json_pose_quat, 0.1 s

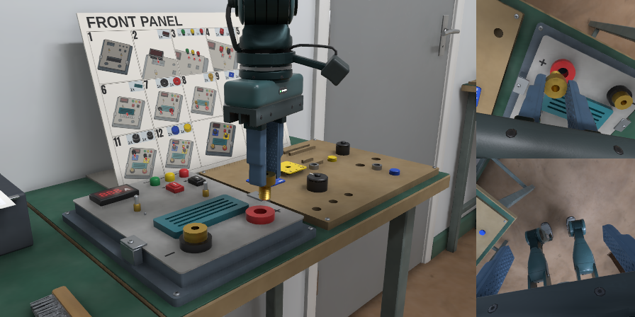R 412 -63 270, 0 0 -100, 0 -100 0, 110. L 197 469 79, 0 0 -100, -72 69 0, 25. Base. Camera -338 581 269, 94 -14 -30, -15 -99 -1
{"right": {"position": [0.412, -0.063, 0.270], "rotation": [0.000, -1.000, 0.000, 0.000], "gripper": 0.110}, "left": {"position": [0.197, 0.469, 0.079], "rotation": [0.000, -0.391, 0.920, -0.002], "gripper": 0.025}, "base": [0.000, 0.000, 0.000]}

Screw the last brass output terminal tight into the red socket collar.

{"left": {"position": [0.189, 0.476, 0.072], "rotation": [-0.003, -0.412, 0.911, 0.000], "gripper": 0.000}}
